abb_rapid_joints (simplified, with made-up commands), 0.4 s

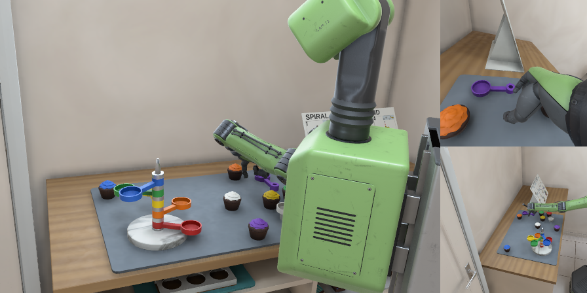R joints 30 52 59 -111 131, 377 -686 69, 9 -34 -94, -94 -34 3, 34, tips 15 13 124, 15 80 125, 7 43 74, -10 40 66. Torso joints 704. Base. Camera 8 684 671, 33 -88 -34, -93 -36 5
MoveAbsJ [30.4,51.6,58.9,-111.3,130.6], v10, fine, tool0;
g_MoveTo 33.5;
Set_thumb [15.2,13.1,124.4];
Set_index [14.8,79.9,125.0];
Set_middle [6.6,43.3,73.7];
Set_ring [-9.8,40.1,66.1];
Set_torso [703.7];
Set_base [0.0,0.0,0.0];

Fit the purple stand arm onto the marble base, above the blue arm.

MoveAbsJ [34.1,53.6,46.0,-109.2,141.4], v150, fine, tool0;
g_MoveTo 33.2;
Set_thumb [15.4,13.8,124.4];
Set_index [14.9,79.6,124.9];
Set_middle [6.6,43.3,73.8];
Set_ring [-9.8,40.2,65.7];
